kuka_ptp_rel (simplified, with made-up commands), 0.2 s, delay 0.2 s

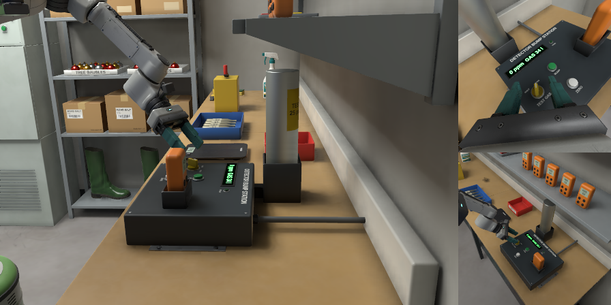R joints -102 109 137 89 -34 17 110, 608 523 133, 76 14 -64, 19 -98 0, 56. Torso joints 498. Camera 1489 -92 434, -73 62 -29, 65 76 -3

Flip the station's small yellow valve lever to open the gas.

PTP_REL {A1 -5.87, A2 1.45, A3 -5.99, A4 7.27, A5 -4.02, A6 -9.59, A7 0.91}
GRIP(69.8)
